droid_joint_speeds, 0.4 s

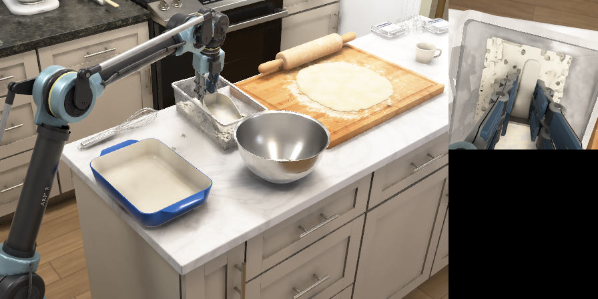R joints 30 30 88 8 87 108, 972 -369 75, 11 9 -99, 66 -75 0, 23. Camera -743 -671 1005, 83 12 -55, 14 -99 1

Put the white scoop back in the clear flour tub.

[-0.01, 0.01, 0.07, -0.04, 0.01, 0.02, 0.64]
